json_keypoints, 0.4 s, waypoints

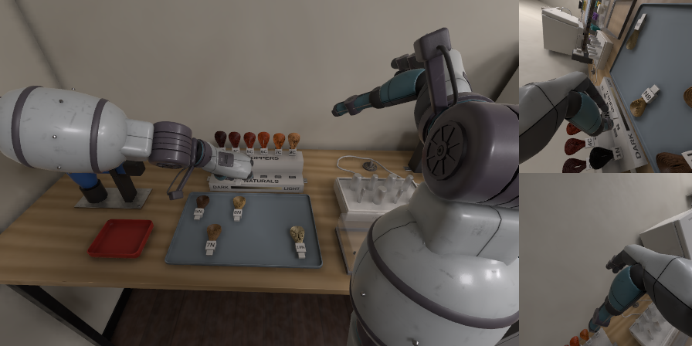R 672 24 402, 62 68 -39, 79 -52 33, 119, tips 21 -14 152, 30 130 154, 6 130 155. L 683 316 94, 57 25 -78, -43 90 -2, 7, tips 22 -39 154, 24 -77 155, 9 -56 79. Camera 226 35 539, 71 32 -63, 42 -91 0
{"right": {"points": [598.5, -57.6, 448.7, 617.8, 60.7, 378.9, 727.2, -11.9, 424.5], "thumb": [21.3, -13.6, 151.9], "index": [29.9, 129.6, 153.6], "middle": [5.7, 130.3, 154.5]}, "left": {"points": [614.8, 286.1, 187.8, 677.0, 328.4, 93.3, 688.8, 303.9, 94.0], "thumb": [22.4, -38.9, 153.5], "index": [23.7, -77.3, 154.8], "middle": [9.0, -55.5, 79.1]}}

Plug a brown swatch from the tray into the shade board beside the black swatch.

{"right": {"points": [598.4, -57.0, 448.6, 617.8, 61.2, 378.7, 727.2, -11.5, 424.4], "thumb": [21.2, -13.5, 151.9]}, "left": {"points": [625.3, 305.8, 156.9, 712.3, 355.9, 90.5, 720.9, 337.8, 91.1], "thumb": [24.4, -52.5, 149.6], "index": [25.6, -64.7, 151.0], "middle": [9.0, -55.5, 79.0]}}
